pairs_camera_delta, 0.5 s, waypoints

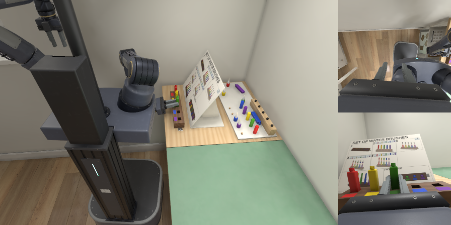R 43 -61 1176, 97 -21 -10, 7 67 -74, 21. L -534 -334 963, 2 75 66, 100 2 -6, 40. Base. Camera 806, -2 -74 -67

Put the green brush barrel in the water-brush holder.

R: position x=+0 y=+4 z=+4 rotation rx=+0.1 ry=+0.3 rz=+0.0 grip=+13 | L: position x=+0 y=+0 z=+0 rotation rx=+0.2 ry=-0.2 rz=+0.2 | base forward=+0 left=+0 turn_left=+0.0
